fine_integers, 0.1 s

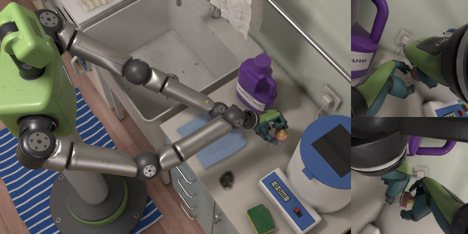R 842 -123 979, 59 -49 -65, 64 77 0, 39, tips 15 9 124, 15 84 125, 6 43 74, -10 40 66, -22 39 59. L 824 -120 939, 53 -78 -33, -83 -56 0, 43, tips 15 -33 124, 24 -92 125, 6 -90 125, -10 -42 56, -22 -41 51. Camera 491 -801 2510, -1 45 -89, 100 -7 -5
84184,-12298,97877,7762,21637,-3631,3902,1494,943,12431,1530,8350,12530,623,4338,7424,-982,4015,6582,-2163,3948,5903,82362,-12008,93911,19353,-10288,13788,4278,1506,-3275,12387,2356,-9155,12530,619,-8951,12519,-994,-4250,5612,-2170,-4129,5079

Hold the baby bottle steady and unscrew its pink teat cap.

84143,-12302,97836,7751,21642,-3635,3250,1494,1443,12431,1530,7850,12530,624,4348,7445,-989,4032,6509,-2140,3945,5882,82367,-12015,93883,19352,-10288,13790,2784,1779,-5560,11518,2262,-7845,12539,622,-7837,12374,-1040,-4198,5671,-2133,-4130,5075
